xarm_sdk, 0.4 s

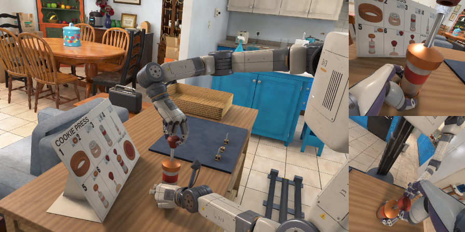R 526 -90 240, 0 0 -100, -84 54 0, 37, tips 14 21 124, 24 74 125, 6 73 125, -10 42 56, -22 41 51. L 525 -85 19, -4 -74 -67, -100 5 0, 58, tips 15 -10 124, 24 -84 125, 6 -84 125, -11 -43 56, -22 -42 51. Base. Camera 483 718 656, 5 -92 -38, -99 -9 8
right.set_servo_cartesian([525.6, -89.7, 240.4, 180.0, -0.3, -122.9])
right.set_gripper_position(327)
right.move_thumb(14.5, 21.1, 124.3)
right.move_index(24.0, 73.6, 125.2)
right.move_middle(5.9, 72.5, 124.9)
right.move_ring(-10.3, 42.0, 56.0)
right.move_little(-21.7, 41.3, 51.3)
left.set_servo_cartesian([525.3, -84.5, 19.0, 179.9, -48.0, -92.9])
left.set_gripper_position(517)
left.move_thumb(14.7, -10.3, 124.4)
left.move_index(23.6, -83.8, 125.2)
left.move_middle(6.4, -83.7, 125.0)
left.move_ring(-10.5, -42.9, 56.1)
left.move_little(-22.0, -41.6, 50.9)
base.move(0.0, 0.0, 0.0)

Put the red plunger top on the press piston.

right.set_servo_cartesian([527.6, -90.9, 228.8, 179.9, -0.9, -122.9])
right.set_gripper_position(195)
right.move_thumb(16.3, 37.6, 120.9)
right.move_index(22.9, 64.7, 123.8)
right.move_middle(5.8, 65.6, 123.0)
right.move_ring(-10.0, 41.9, 56.3)
right.move_little(-21.3, 41.3, 51.3)
left.set_servo_cartesian([525.4, -84.6, 18.6, 179.8, -48.0, -92.8])
left.set_gripper_position(383)
left.move_thumb(16.8, -42.1, 118.5)
left.move_index(22.1, -67.7, 123.2)
left.move_middle(5.5, -69.6, 122.0)
left.move_ring(-10.7, -43.2, 56.0)
left.move_little(-21.7, -41.6, 50.9)
